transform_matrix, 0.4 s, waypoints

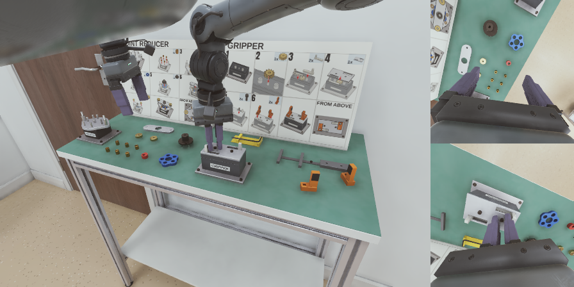R 459 50 79, 1 0 -100, -53 85 0, 14. L 458 291 170, 4 -13 -99, -97 -24 -1, 94. Base. Camera -36 -183 415, 77 36 -52, 39 -92 -5
right matrix: -0.850 -0.527 0.007 0.459 -0.527 0.850 -0.001 0.050 -0.005 -0.004 -1.000 0.079; gripper: 0.014
left matrix: 0.236 -0.971 0.042 0.458 -0.963 -0.240 -0.127 0.291 0.134 -0.011 -0.991 0.170; gripper: 0.094
base: 0.000 0.000 0.000

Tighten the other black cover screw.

right matrix: -0.731 -0.682 0.006 0.458 -0.682 0.731 -0.003 0.049 -0.002 -0.006 -1.000 0.102
left matrix: 0.236 -0.971 0.042 0.458 -0.963 -0.240 -0.127 0.291 0.134 -0.010 -0.991 0.170
